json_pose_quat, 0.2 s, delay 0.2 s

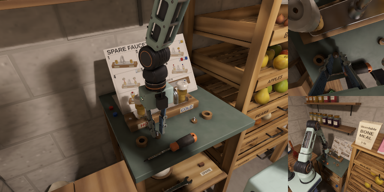R 424 153 38, 0 1 -100, -5 -100 -1, 23. Base. Camera 24 357 474, 78 -32 -54, -43 -90 -8
{"arm": {"position": [0.424, 0.153, 0.038], "rotation": [0.004, -1.000, 0.023, -0.002], "gripper": 0.023}, "base": [0.000, 0.000, 0.000]}

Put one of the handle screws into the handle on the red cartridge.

{"arm": {"position": [0.423, 0.153, 0.037], "gripper": 0.000}}
